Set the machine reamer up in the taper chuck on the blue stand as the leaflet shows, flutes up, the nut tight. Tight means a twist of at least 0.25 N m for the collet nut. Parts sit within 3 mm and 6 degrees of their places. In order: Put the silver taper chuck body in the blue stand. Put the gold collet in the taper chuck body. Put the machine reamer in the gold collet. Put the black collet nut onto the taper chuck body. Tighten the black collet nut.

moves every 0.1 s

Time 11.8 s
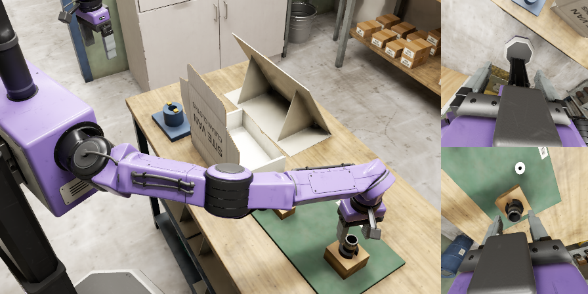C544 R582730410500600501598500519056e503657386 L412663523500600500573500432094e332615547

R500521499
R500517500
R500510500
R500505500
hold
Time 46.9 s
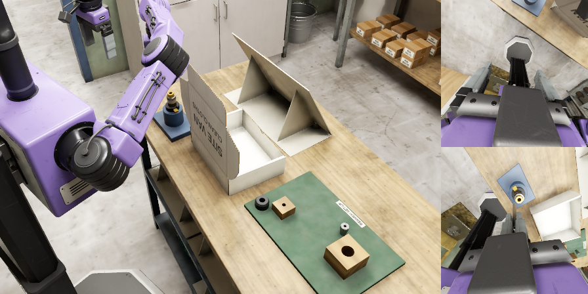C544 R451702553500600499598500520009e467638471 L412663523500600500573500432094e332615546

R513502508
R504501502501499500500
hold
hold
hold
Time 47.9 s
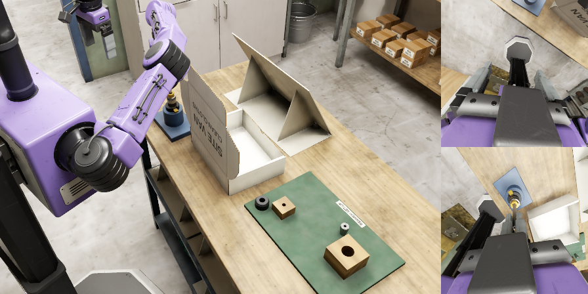C544 R453707555500600500598500521009e467641472 L412663523500600500573500432094e332615546

R500516500
R500519500
R500521500
R500519500
R500514500
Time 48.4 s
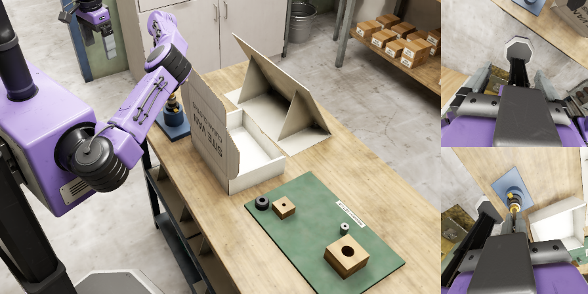C544 R454716555500600500598500521009e467644473 L412663523500600500573500432094e332615546

hold
hold
hold
hold
R500503500500500500516
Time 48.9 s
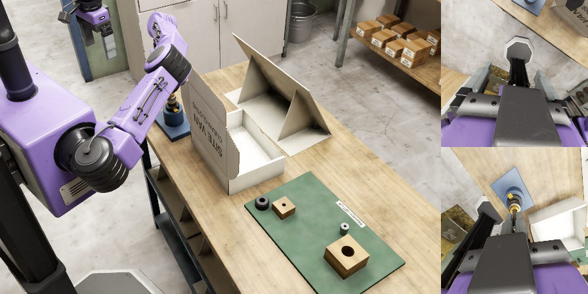C544 R454716555500600500598500521014e467645473 L412663523500600500573500432094e332615546

hold
R500501500500500500500
hold
R500497500
R500490500
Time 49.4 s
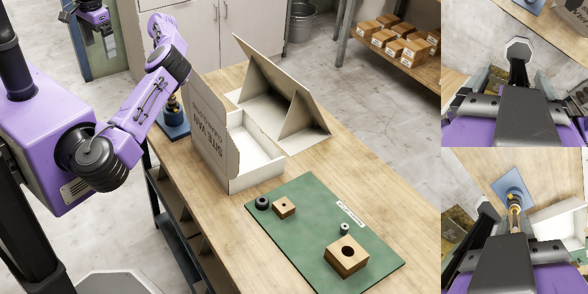C544 R454716555500600500598500521025e467645474 L412663523500600500573500432094e332615546

R499480500e501493496
R495464497e500485495
R488455493500499500500e499478492
R474463482500497500500e501472488
R463482469500496500500e506472484
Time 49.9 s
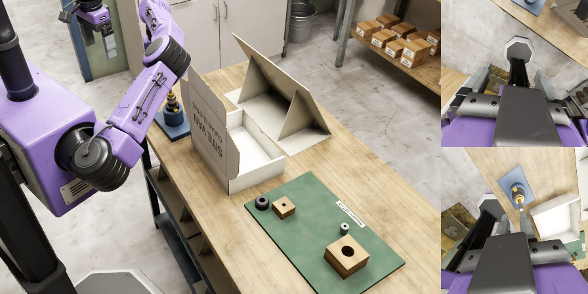C544 R448702551500600501597500523025e467638471 L412663523500600500573500432094e332615546

R473501455499495500500e519475476
R493513445499495500500e531479467
R514519440499496501500e539485461
R525521439499496501540e541491457
R530521440499496501540e540496455
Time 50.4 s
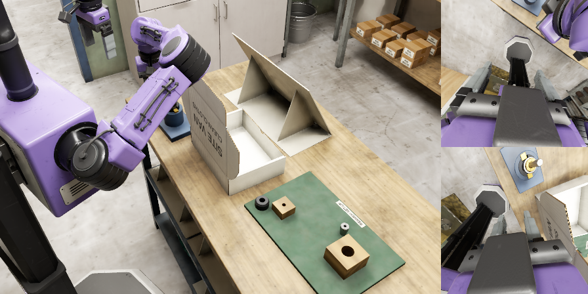C544 R448707527500600501596499529055e480629456 L412663523500600500573500432094e332615547

R530521441499495500527e537500454
R530522442499495500500e534503453
R529522442499495500500e531506451
R530521442499496500500e529508448
R531521441499496500500e526511446
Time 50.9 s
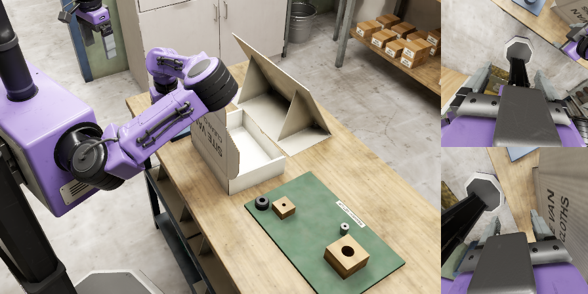C544 R460716505500600501593499535067e495630435 L412663523500600500573500432094e332615546

R531522441499496500500e523514443
R531522441499495500500e519518440
R530522441499495500500e515522436
R531521441499495500500e510526432
R531521441499496500500e504532429
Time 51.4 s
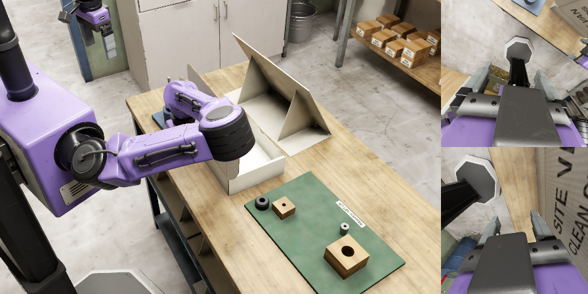C544 R473725479500600501591499542067e503638407 L412663523500600500573500432094e332615547

R531520441499496500500e497539424
R531519442499495500500e488548421
R532519442499495500500
R532518442499495500500
R533518443499495500500e450578431
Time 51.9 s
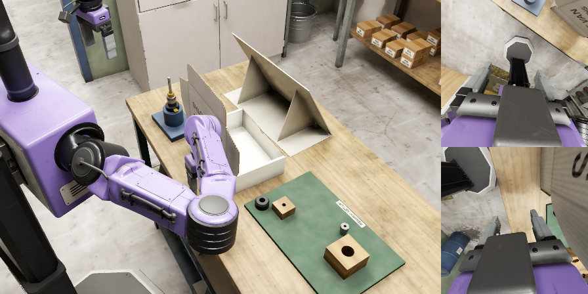C544 R489734451499600502587500549067e496662371 L412663523500600500573500432094e332615546

R535518445498495499500e443572444
R539517447498496499500
R544515458498496499500
R548513472498496500500
R551509490498496499500
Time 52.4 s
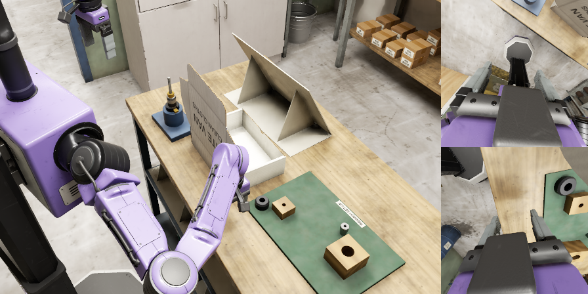C544 R507740433499600501584500555067e476684354 L412663523500600500573500432094e332615547

R552506505499497499500
R550503517499497499500
R547501523499497500500
R541501530500497500500
R533502536500497499500
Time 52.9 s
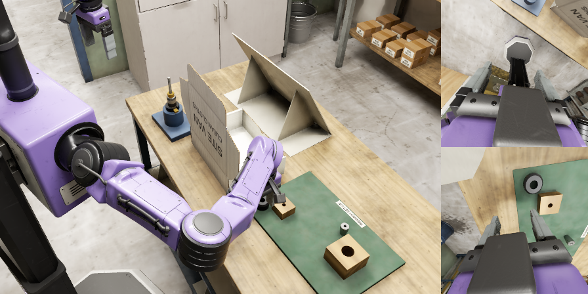C544 R527741442499600500581501559067e492668366 L412663523500600500573500432094e332615546

R518506543500497498500
R504511545500496499500
R495517537
R494520524501497500500
R497516511
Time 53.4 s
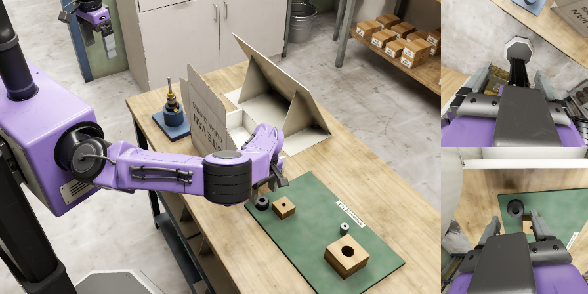C544 R529746457500600499578501562067e503650388 L412663523500600500573500432094e332615546

hold
hold
hold
hold
R500505500
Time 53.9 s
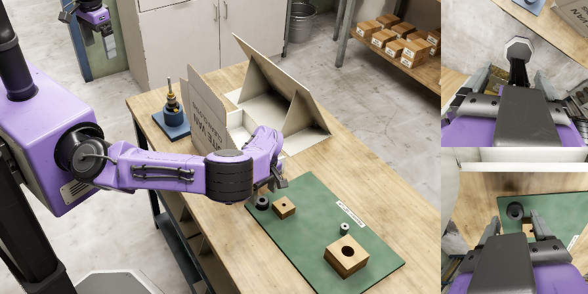C544 R528748458500600500578500563067e504650390 L412663523500600500573500432094e332615546

R500510500
R501516500
R501519500
R500519500
R500515500
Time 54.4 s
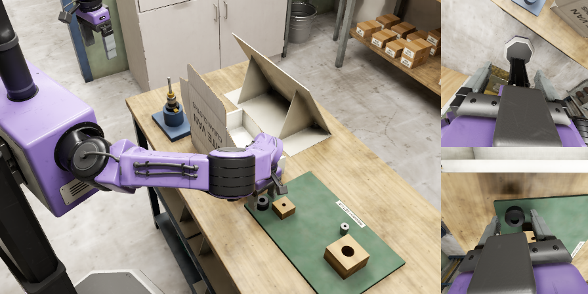C544 R529756458500600499578501563067e505652393 L412663523500600500573500432094e332615546

R500509500
hold
hold
R500500500500500500460
R500500500500500500460
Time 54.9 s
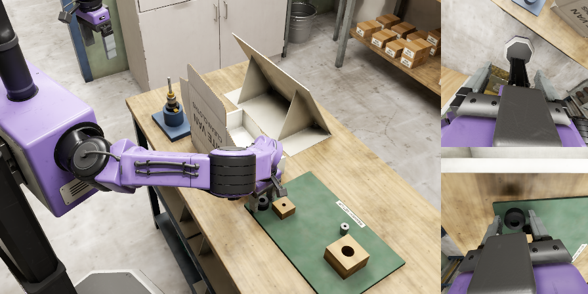C544 R529757458500600500578500563044e505652395 L412663523500600500573500432094e332615546

R500500500500500500460
R499500500500500500490
R499500500500500500490
R499500500500500500490
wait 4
R500491499
R501481497
R503469489500501500500
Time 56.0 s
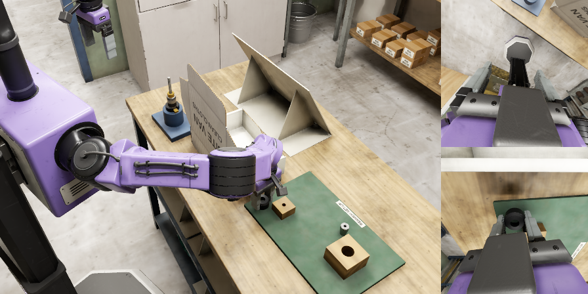C544 R529755457500600500578500563043e505652393 L412663523500600500573500432094e332615546

R505463479500502500500
R505466466500503500500e482514449
R501474459500503500500
R488485458
R474491463499502501500e461576446
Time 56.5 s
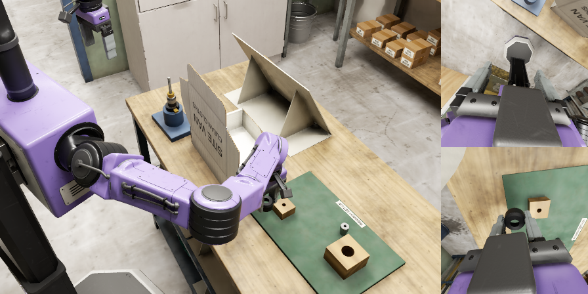C544 R529742443500600501580499560043e496661370 L412663523500600500573500432094e332615546

R462496470e457576458
R457498475499502500500
R454499479499502499500
R453497485499503500500
R451494498499503500500
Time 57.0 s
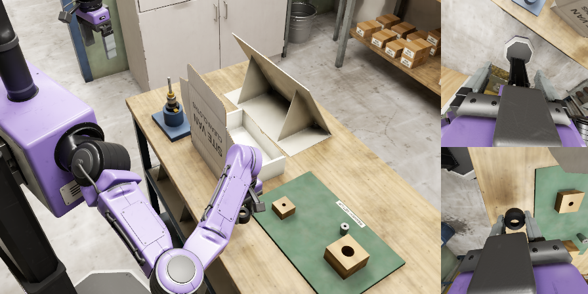C544 R511740433501600501582499558043e477687356 L412663523500600500573500432094e332615546

R450491513e500495498
R453488531499502501500e526477512
R458486543500503501500
R464485550
R467485551500503500500e557409562
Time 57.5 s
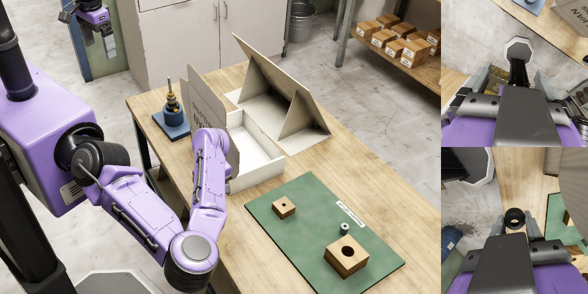C544 R491735446500600500584500555043e489673363 L412663523500600500573500432094e332614546

R469484552500503500500
R467483554501503501500
R467482556501503501500
R467481557501503501500
R468480557501503501500e498463573
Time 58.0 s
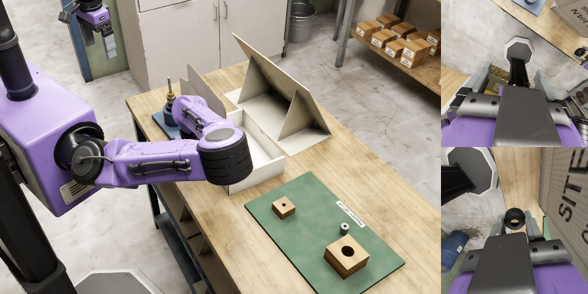C544 R478728469501600499586500551043e502639397 L412663523500600500573500432094e332614547

R468480557501503501500e493473567
R469479557501503501500e489479563
R468479557e485482560
R468479557501503501500e481485557
R468479557e478489554
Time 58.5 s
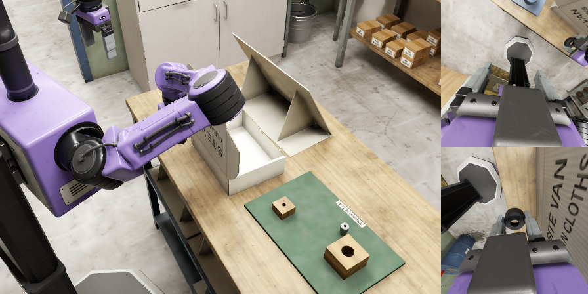C544 R465719494501600499588500547043e497629426 L412663523500600500573500432094e332615546

R469479557501503500500e475492552
R469479557501503500500e473494550
R469479557501503500500e471496548
R469479557501503501500e469499546
R469479557e467503544
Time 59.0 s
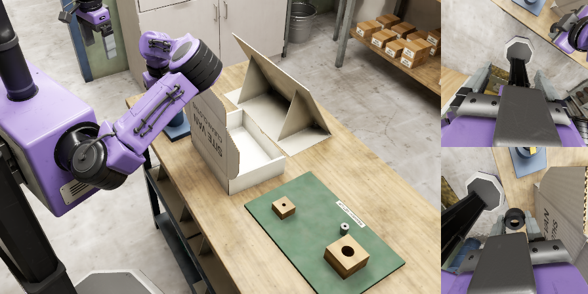C544 R453710519501600499590500543043e485626448 L412663523500600500573500432094e332614546

R469479557501503501500e464506542
R473480558501503500500e462510542
R479481559501503500500
R498487556501502500500
R517494550502502500500e480529529
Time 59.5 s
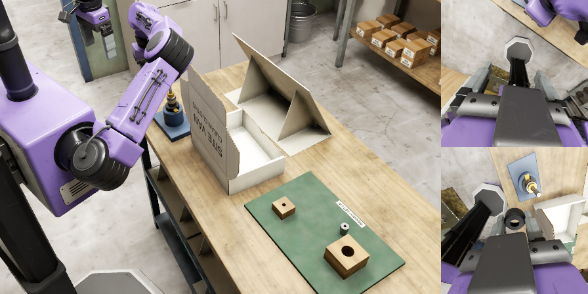C544 R443701544500600499592500539043e469631466 L412663523500600500573500432094e332614546

R529500536502502500500e492528519
R528503523
R519502511501501500500
hold
R501500500
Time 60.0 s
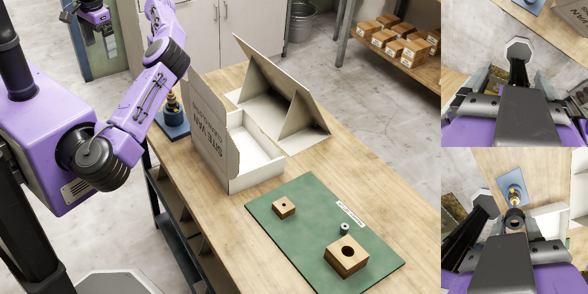C544 R453702554500600500593500537043e467639472 L412663523500600500573500432094e332615546

hold
hold
R502508501
R503519501
R502534501
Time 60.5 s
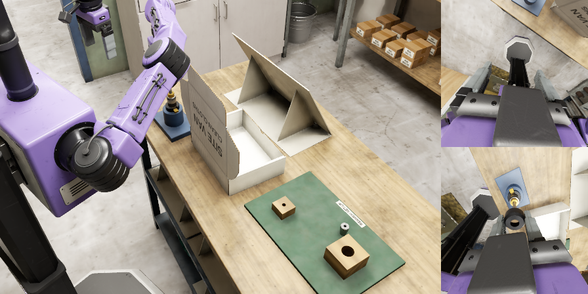C544 R454705554500600500593500537043e467640472 L412663523500600500573500432094e332615546

R500543500
R499545500
R500539500e503520505
R500529500
R500521499
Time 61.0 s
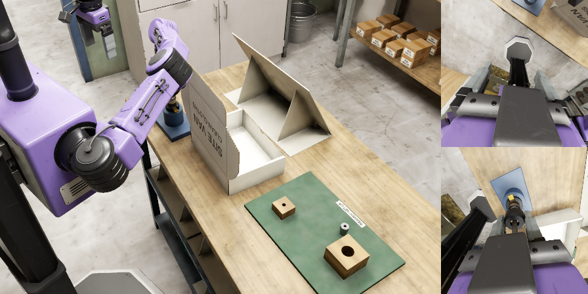C544 R454722555500600500593500537043e468648474 L412663523500600500573500432094e332615546

R500515499
R500512499
R500508500
hold
hold
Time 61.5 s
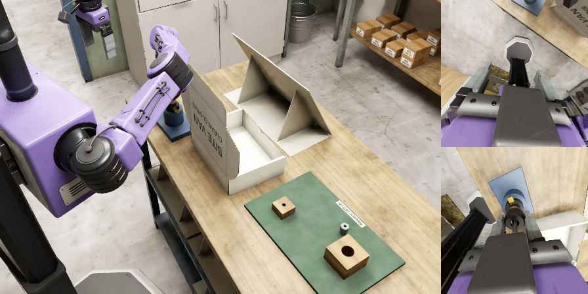C544 R454727554500600500593500537043e468651475 L412663523500600500573500432094e332615546

hold
R500503500500524500500
R500503500500547500500
R500503500500564500500e492491502
R500503500500567500500
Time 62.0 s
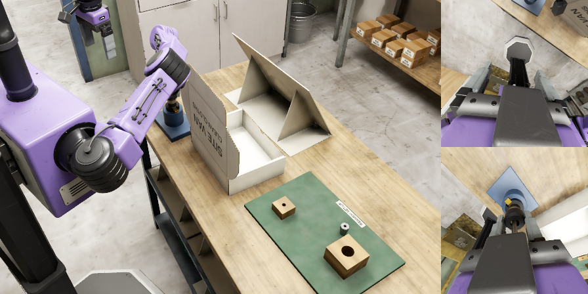C544 R454727554500600500600500495042e466648475 L412663523500600500573500432094e332615546

R500503500500568500500
R500503500500569500500
R500503500500569500500e488491503
R500503501500569500500
R500503501500569500500e493497502
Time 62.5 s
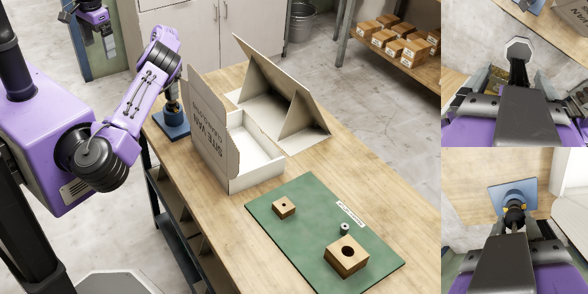C544 R454727554500600500546500411042e461643476 L412663523500600500573500432094e332615546

R500503501500569500500e496499501
R500502501500569500500e497499501
R500502501500565500500
R500502501500546500500
hold
